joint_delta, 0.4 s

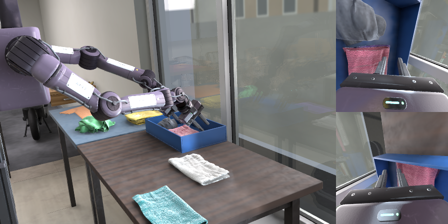R joints 45 -1 -27 45 -2 -50 -61, 772 -94 88, 64 0 -77, -77 0 -64, 28. L joints 81 5 -120 39 -33 -10 43, 774 101 85, 64 0 -77, 77 -1 64, 32. Torso joints 788. Base. Camera -12 -1352 544, 42 87 -25, 89 -45 -8

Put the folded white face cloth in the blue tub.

R467506553652453323492507 L601559512650389524557504 B500500500
